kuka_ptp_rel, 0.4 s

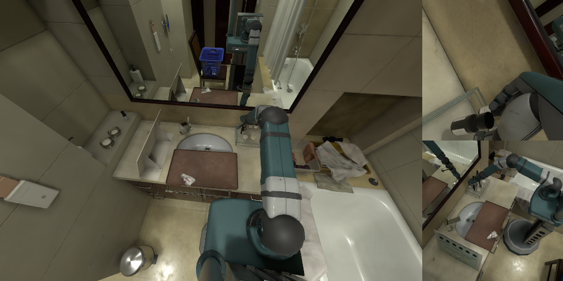R joints -2 69 72 0 -20, 758 33 924, 7 -20 -98, 95 31 1, 25, tips 15 19 124, 15 75 126, 6 43 74. Torso joints 813. Base. Head 8 55. Camera 12 183 1754, 57 8 -82, 14 -99 0

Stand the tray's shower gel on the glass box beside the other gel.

PTP_REL {A1 -1.18, A2 -0.93, A3 6.08, A4 -11.63, A5 -20.57}
GRIP(25.1)
